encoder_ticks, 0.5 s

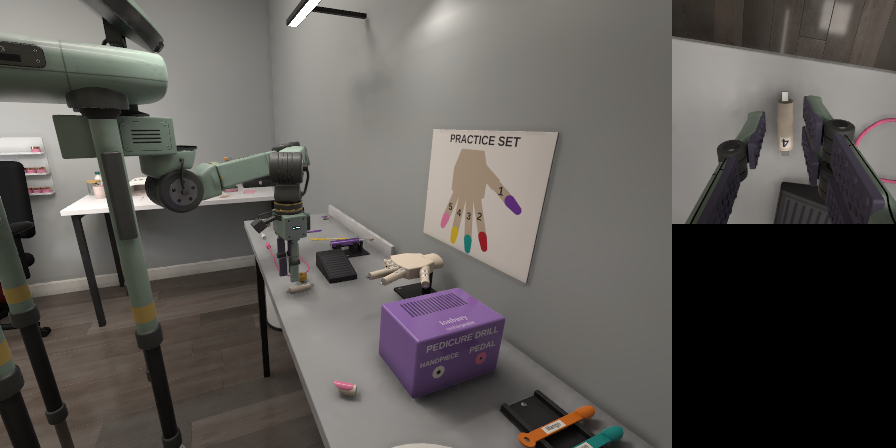R joints -11 98 80 135 77 91 63, 405 -280 63, 0 -1 -100, 13 99 -1, 30. Torso joints 618. Base. Camera 77 -890 397, 58 76 -30, 80 -60 1
1918,3168,2960,3587,2928,3079,2761,30,618,0,0,2048

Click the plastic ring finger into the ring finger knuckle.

1921,3161,2985,3587,2947,3072,2762,26,618,0,0,2048
